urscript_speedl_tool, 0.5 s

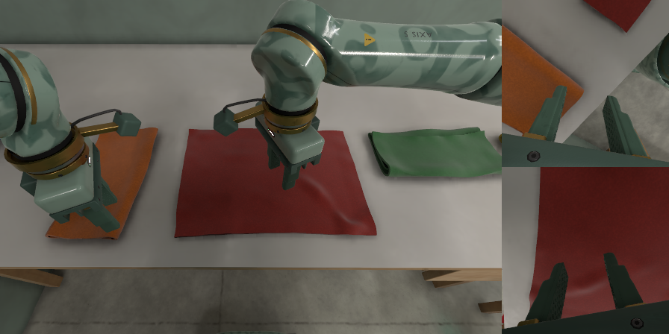R 54 333 227, 3 100 -4, -42 5 91, 40. L -225 335 155, 0 100 -9, 43 -8 -90, 41. Base. Head 0 54. Camera 1226, 0 81 58, 100 0 0

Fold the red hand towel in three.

speedl(in_tool([0.016, 0.126, -0.008, -0.12, -0.08, -0.55]), a=5) # right
rq_move(162) # right
speedl(in_tool([0.050, 0.009, 0.001, 0.03, 0.03, -0.54]), a=5) # left
rq_move(160) # left
set_base([0.000, 0.000, 0.000])
set_head([0.00, 0.00])
